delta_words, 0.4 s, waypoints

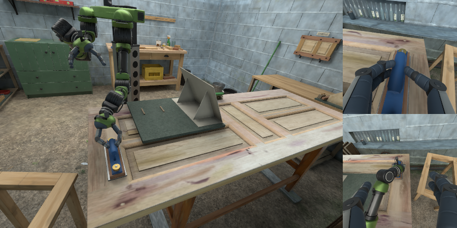R -384 216 779, 42 57 -70, -86 0 -51, 124, tips 0 -71 146, 12 70 147, -12 70 146. L -212 487 522, 44 54 -72, -86 3 -50, 18, tips 0 16 142, 12 -17 145, -12 -21 146. Base. Camera 1373, 5 51 86, 100 -10 0

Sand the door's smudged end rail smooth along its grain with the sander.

R down 1 near 1 tipaway 0 open 1t500500500i500501500m500500500 L right 22 down 12 near 53 tipaway 1 tipleft 1 close 15t500477490i500520492m500523491 B500500500
